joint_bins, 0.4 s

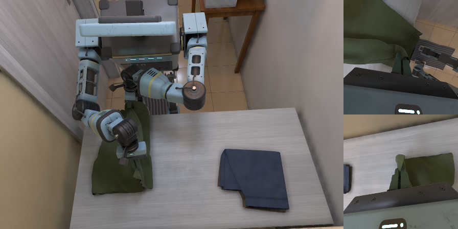R joints 100 7 -51 79 42 -101 45, 649 -40 210, 44 7 -89, 10 -99 -3, 4. L joints 120 -1 -93 123 73 -83 38, 296 -104 133, 21 -22 -95, -98 -6 -20, 2. Torso joints 389. Base. Camera 899 125 1153, -46 -1 -89, 4 100 -3

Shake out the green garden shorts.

128 129 128 129 128 128 128 2 128 127 128 127 128 128 128 0 128 128 129 128
